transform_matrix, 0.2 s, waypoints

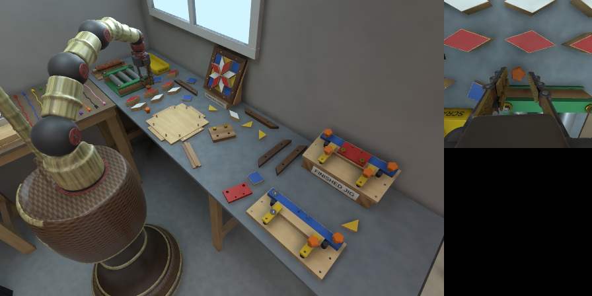R 652 519 57, 0 1 -100, -100 2 0, 42. Base. Camera -9 -743 820, 51 48 -71, 68 -74 -1
matrix: -0.021 -1.000 0.001 0.652 -1.000 0.021 0.005 0.519 -0.005 -0.001 -1.000 0.057; gripper: 0.042
base: 0.000 0.000 0.000

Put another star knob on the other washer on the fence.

matrix: -0.028 -1.000 -0.002 0.653 -1.000 0.028 0.007 0.520 -0.007 0.002 -1.000 0.041
